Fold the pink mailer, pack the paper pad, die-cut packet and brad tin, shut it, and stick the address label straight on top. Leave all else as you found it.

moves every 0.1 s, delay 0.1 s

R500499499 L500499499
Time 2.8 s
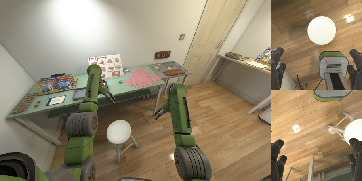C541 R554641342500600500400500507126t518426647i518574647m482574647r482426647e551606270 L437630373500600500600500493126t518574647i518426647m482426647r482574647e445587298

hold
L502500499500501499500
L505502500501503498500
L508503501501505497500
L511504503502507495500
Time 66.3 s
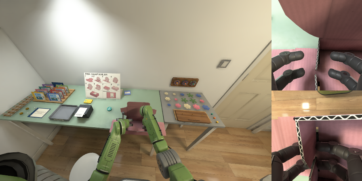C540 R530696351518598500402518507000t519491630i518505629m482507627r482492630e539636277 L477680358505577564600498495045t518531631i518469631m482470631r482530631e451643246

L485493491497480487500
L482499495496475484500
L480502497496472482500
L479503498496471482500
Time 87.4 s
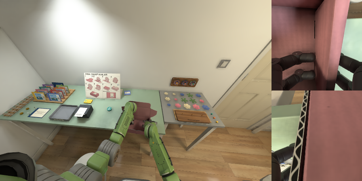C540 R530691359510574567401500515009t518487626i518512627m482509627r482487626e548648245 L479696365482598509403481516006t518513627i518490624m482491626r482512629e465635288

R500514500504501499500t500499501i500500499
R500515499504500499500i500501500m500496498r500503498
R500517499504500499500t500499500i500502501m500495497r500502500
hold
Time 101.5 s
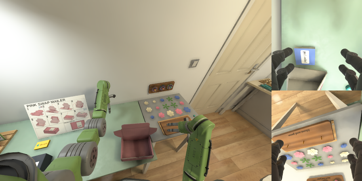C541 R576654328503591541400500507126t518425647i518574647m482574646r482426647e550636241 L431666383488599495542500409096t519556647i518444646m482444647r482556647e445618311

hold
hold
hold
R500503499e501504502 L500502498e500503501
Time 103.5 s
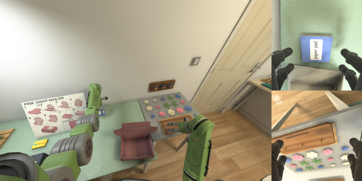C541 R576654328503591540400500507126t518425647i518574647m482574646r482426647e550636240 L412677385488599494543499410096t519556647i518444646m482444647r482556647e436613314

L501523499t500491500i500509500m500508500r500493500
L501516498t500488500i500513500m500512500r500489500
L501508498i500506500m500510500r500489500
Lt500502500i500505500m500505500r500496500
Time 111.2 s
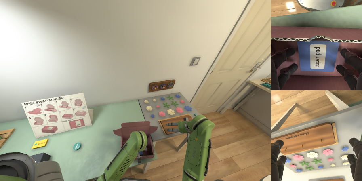C541 R576654328503591540400500507126t518425647i518574647m482574646r482426647e550636241 L502684307499599516400500492092t519556647i518447647m482449646r482552646e450646245

hold
hold
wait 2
L499496499499500500500
L498491498498500500500
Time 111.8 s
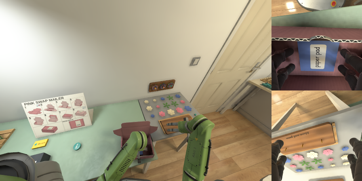C541 R576654328503591540400500507126t518425647i518574647m482574646r482426647e550636241 L502684307499599516400500492093t519555647i518446647m482446646r482554646e450646245

L496478497
L493463496
L486454496502501500500
L477452497504502500500i500499500r500501501
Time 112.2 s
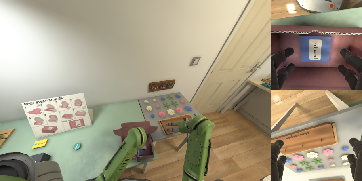C541 R576654328503591540400500507126t518425647i518574647m482574646r482426647e550636241 L499672306499599514400500492093t519555647i518446647m482446646r482554646e451643246

L466455499507503500500t500505500i500495500m500495501r500505501
L458459502510504500500m500495500
L453462504512505500500r500503500
L452464505513505501500
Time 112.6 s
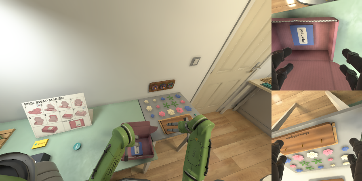C541 R576654328503591541400500507126t518425647i518574647m482574646r482426647e550636241 L485654307502597526400502498101t519559647i518442647m482442647r482559647e446636240

L452464505513504502500
L452464505513503502500
L456469510513498503500
L461476517512491504500
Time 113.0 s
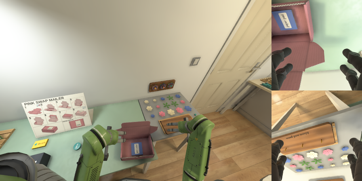C541 R576654328503591541400500507126t518425647i518574647m482574646r482426647e550636241 L465638310503590544400501503102t519559647i518441647m482441646r482559647e445634230

L468485528511482505500
L474492537512474506500
L478497541513469506500
L479498541514469505500
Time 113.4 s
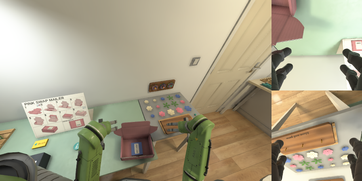C541 R576654328503591541400500507126t518425647i518574647m482574646r482426647e550636241 L451632323482581556403496474102t519559647i518441647m482441646r482559647e448637236

L474501537509477503500
L468504532502488501500
L460509524491501498500
L452513517482512495500
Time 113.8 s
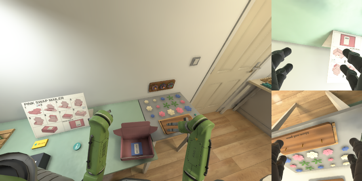C541 R576654328503591540400500507126t518425647i518574647m482574646r482426647e550636241 L439634338465576554414496449102t519559647i518441647m482441646r482559647e451641249

L448515514478520492500
L446515512477523490500
L446515508481521490500
L446515502485517492500
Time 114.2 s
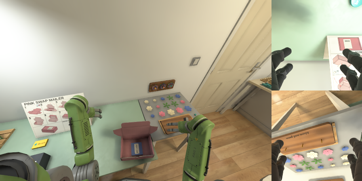C541 R576654328503591541400500507126t518425647i518574647m482574646r482426647e550636241 L418641344488594533403495477102t519559647i518441647m482441646r482559647e445632264

L445514493490509495500
L444513486494502497500
L444514482497499499500
L445514480497498500500
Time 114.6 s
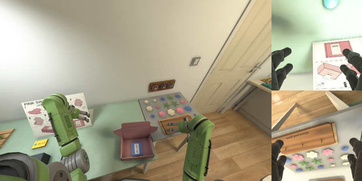C541 R576654328503591541400500507126t518425647i518574647m482574646r482426647e550636241 L395647340499598521401501489102t519559647i518441647m482441646r482559647e434624271

L445514480497497500500
L444514481497497501500
L444514481497497501500
L445514481497497501500
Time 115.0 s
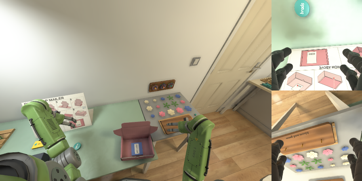C541 R576654328503591541400500507126t518425647i518574647m482574646r482426647e550636241 L371654332499599516401502486102t519559647i518441647m482441646r482559647e423623273

L445514480497497501500
L445514480498497501500
L445513480498496501500
L445513481497496501500
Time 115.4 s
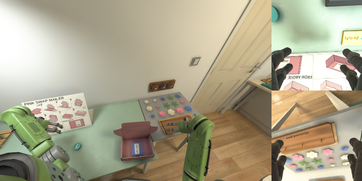C541 R576654328503591541400500507126t518425647i518574647m482574646r482426647e550636241 L347660324499599512402502481102t519559647i518441647m482441646r482559647e410621274

L446513482497497501500
L448513482498497501500
L458510485498498501500
L470506489498498501500
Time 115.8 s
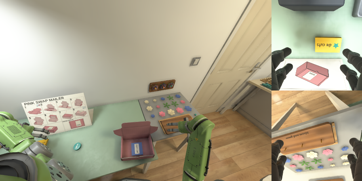C541 R576654328503591541400500507126t518425647i518574647m482574646r482426647e551636241 L324666316500600508403502477102t519559647i518441647m482441646r482559647e394613276

L484502494
hold
L501499499
hold
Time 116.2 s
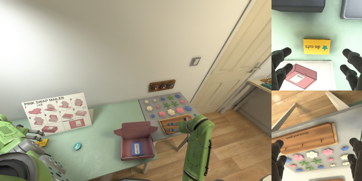C541 R576654328503591540400500507126t518425647i518574647m482574646r482426647e551636241 L318667315499600506403501476102t519559647i518441647m482441646r482559647e388608276

hold
hold
hold
R502500499 L501499499
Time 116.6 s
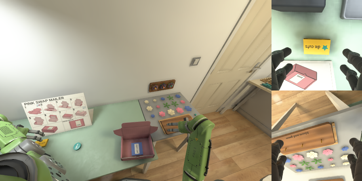C541 R576654328503591540400500507126t518425647i518574647m482574646r482426647e551636241 L318667315499600506403500476102t519559647i518441647m482441646r482559647e388608276

hold
hold
hold
L501508500
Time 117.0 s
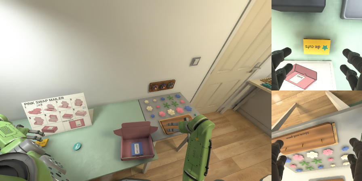C541 R576654328503591540400500507126t518425647i518574647m482574646r482426647e551636241 L318667315499600506403500476102t519559647i518441647m482441646r482559647e388608276

L501518501
L501527501
L501531501
L501530501501501501500
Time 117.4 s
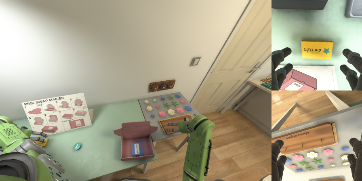C541 R576654328503591540400500507126t518425647i518574647m482574646r482426647e551636241 L318676315499600506403501476102t519559647i518441647m482441646r482559647e388609277

L501524500t500496500i500502500m500504501r500498500
L501517499t500491500i500508500m500509501r500493500
L501511499t500488500i500511500m500512500r500489500
L501505499i500511500m500510500r500489500
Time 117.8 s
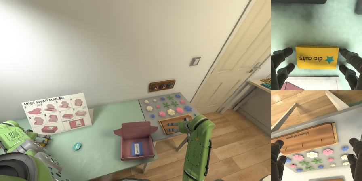C541 R576654328503591540400500507126t518425647i518574647m482574646r482426647e551636241 L318686316499600507403500477091t519553647i518446647m482447647r482555647e387610277

L501501499t500494500i500504500m500504500r500496500
Lt500504500i500505500m500499500r500501500
Lt500503500i500506500m500507500r500494500
Lt500497500i500513500m500514499r500486499
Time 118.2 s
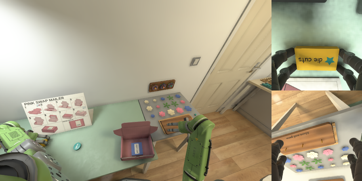C541 R576654328503591540400500507126t518425647i518574647m482574646r482426647e550636241 L318687316499600507403500477084t519551647i518450646m482451647r482550647e387610277

Lt500491500i500519499m500520499r500480499
Lm500518499
hold
L501500498
L501495498
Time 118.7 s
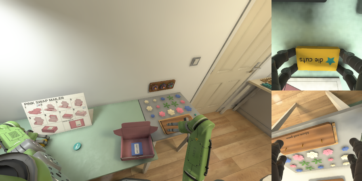C541 R576654328503591540400500507126t518425647i518574647m482574646r482426647e550636241 L318687316499600507403500477079t519549647i518454646m482454647r482549647e387610277

L501487499
L501473500
L504463499
L513461501500498500500
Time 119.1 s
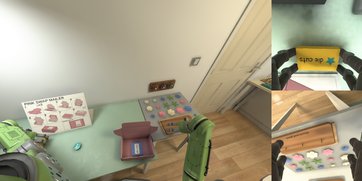C541 R576654328503591540400500507126t518425647i518574647m482574646r482426647e551636241 L318682316498600507403500477079t519550647i518454646m482455647r482549647e388611277

L525467504499497500500
L539479507499496499500
L549489509500494499500
L555495510500493499500
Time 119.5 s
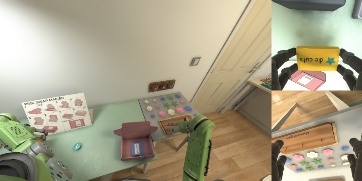C541 R576654328503591540400500507126t518425647i518574647m482574646r482426647e551636241 L328668318497600507404499473079t519550647i518454646m482455647r482549647e396616276

L557497510500493499500
L558497510500494499500
L558497510499493499500
L558497511499493499500
